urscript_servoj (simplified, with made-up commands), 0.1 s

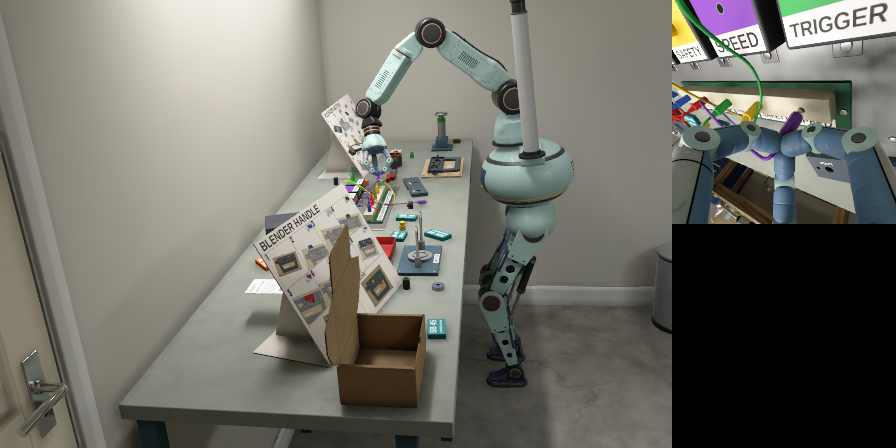R joints -12 37 101 44 50 111, 449 237 937, -18 52 -83, -70 -67 -27, 1, tips 0 -10 132, 5 2 130, -8 5 132. Torso joints 306. Base. Camera 50 2565 1629, 22 -91 -34, -97 -21 -9
servoj([-0.2049, 0.6521, 1.7597, 0.7667, 0.8759, 1.9328])
rq_move(254)
set_thumb([0.000, -0.010, 0.132])
set_index([0.005, 0.002, 0.130])
set_middle([-0.008, 0.005, 0.132])
set_torso([0.306])
set_base([0.000, 0.000, 0.0000])

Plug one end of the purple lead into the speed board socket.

servoj([-0.2115, 0.6563, 1.7739, 0.7794, 0.8597, 1.9201])
set_thumb([0.000, -0.006, 0.130])
set_index([0.001, 0.001, 0.128])
set_middle([-0.002, 0.001, 0.128])
